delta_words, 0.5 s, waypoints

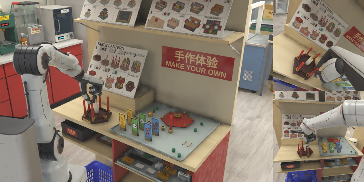R -251 685 1465, 3 100 2, 68 -4 73, 0, tips 21 53 176, 23 81 178, 9 63 89, -14 60 80, -31 59 73. Base. Camera 831, 0 39 92, 100 0 0

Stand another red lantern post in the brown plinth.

R down 3 tipaway 0t501509497i501491497m500499501r500500500l501500500 B500500500
